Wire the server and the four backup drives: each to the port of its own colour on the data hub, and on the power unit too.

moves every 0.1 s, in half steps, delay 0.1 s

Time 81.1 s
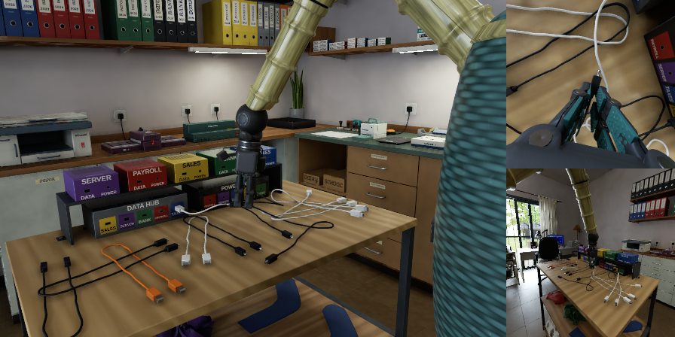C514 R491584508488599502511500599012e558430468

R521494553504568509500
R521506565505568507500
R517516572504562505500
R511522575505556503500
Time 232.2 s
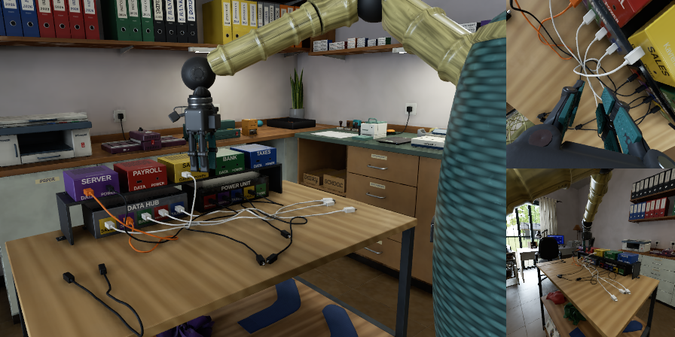C514 R467555498500600500530500595032e578454504

R537506445500428500500e529510518
R536508447498428499500e526512519
R539512446498428499500e524516518
R540518445498428499500e520518518
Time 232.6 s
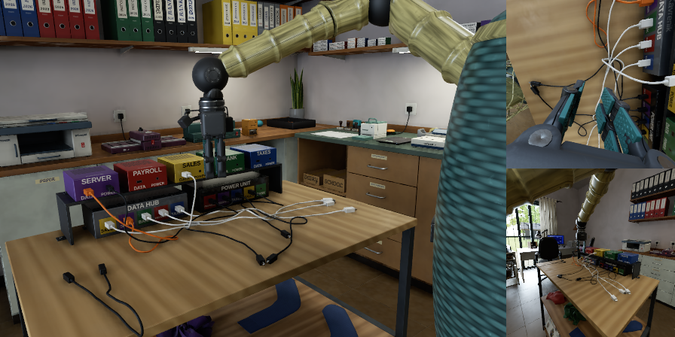C514 R475556485500600500475500597032e584456508

R538522444498428499500e515520518
R537528445498430499500e511522518
R536534447500430500500e507524516
R538542448500428500500e503526515
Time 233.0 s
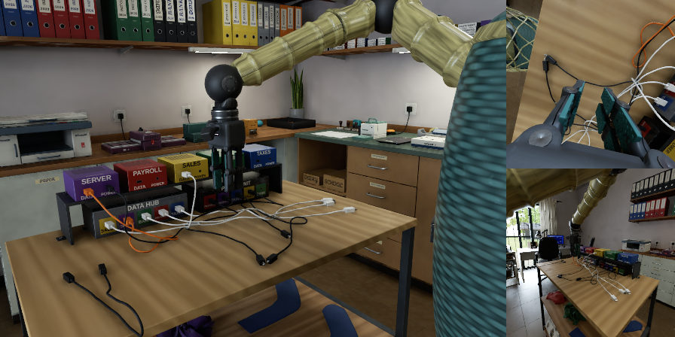C514 R483562473500600500428500569032e588460512

R537548445498428499526e497532517
R537550445498428499500
R539554446498430499500
R536550447499432502500e490526510
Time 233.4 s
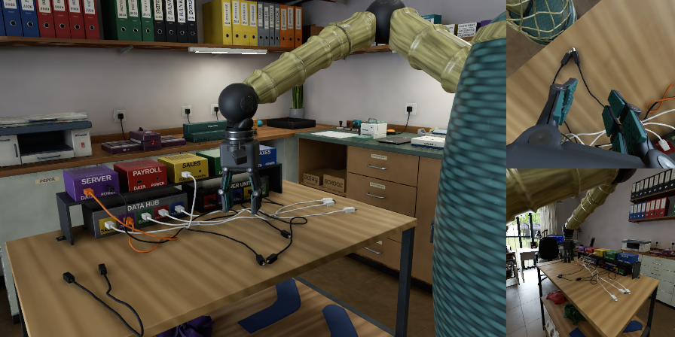C514 R492573461500600500402500520058e588466515

R535546451499438502500e488526509
R525534464498454499500e489522508
R516522475498468499500e491516504
R509510489500484500500e496508503
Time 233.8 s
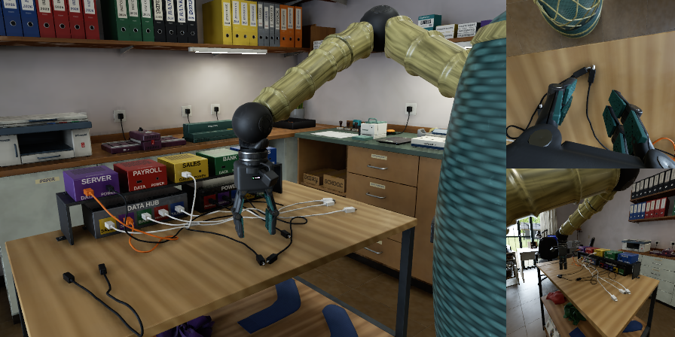C514 R498582452500600500402500479058e585471517

R505504496500496500500
R501500498
hold
hold
R500500500
